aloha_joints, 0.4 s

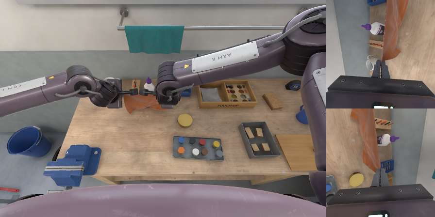R joints 101 12 -119 100 -60 -34 87, 556 -15 218, 64 0 -77, 77 0 64, 2. L joints 75 55 -91 114 -52 -44 42, 556 190 218, 64 0 -77, -77 1 -64, 2. Torso joints 920. Base. Head 0 56. Camera 129 2 738, 55 0 -83, 0 -100 0
[1.308, 0.965, -1.583, 1.984, -0.914, -0.774, 0.740, 0.02, 1.763, 0.201, -2.080, 1.752, -1.042, -0.597, 1.520, 0.02, 0.920, 0.000, 0.000, 0.000, -0.001, 0.978]

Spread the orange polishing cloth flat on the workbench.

[1.230, 0.994, -1.648, 2.025, -0.818, -0.823, 0.705, 0.00, 1.690, 0.170, -2.127, 1.779, -1.031, -0.636, 1.586, 0.00, 0.919, 0.000, 0.000, 0.000, -0.001, 0.978]
